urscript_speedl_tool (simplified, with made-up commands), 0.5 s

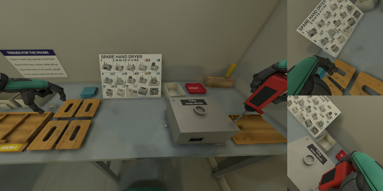R 362 183 214, -1 100 3, -29 -3 96, 36, tips 10 24 124, 17 73 125, 3 76 126, -14 63 121, -27 67 109. L -370 283 268, 0 100 0, -46 0 -89, 64, tips 15 -8 125, 23 -86 126, 6 -87 126, -10 -41 66, -21 -39 60. Base. Camera 481, 0 66 75, 100 0 0

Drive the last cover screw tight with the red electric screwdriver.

right: speedl(in_tool([-0.003, 0.001, 0.007, 0.01, 0.01, 0.00]), a=5)
right: rq_move(201)
right: set_thumb([0.000, 0.000, 0.000])
right: set_index([0.000, 0.000, 0.000])
right: set_middle([0.000, 0.000, 0.000])
right: set_ring([0.000, 0.003, 0.001])
right: set_little([0.000, 0.000, 0.000])
left: speedl(in_tool([0.000, 0.000, 0.000, 0.00, 0.00, 0.00]), a=5)
left: rq_move(86)
left: set_thumb([0.000, 0.000, 0.000])
left: set_index([0.000, 0.000, 0.000])
left: set_middle([0.000, 0.000, 0.000])
left: set_ring([0.000, 0.000, 0.000])
left: set_little([0.000, 0.000, 0.000])
set_base([0.000, 0.000, 0.000])
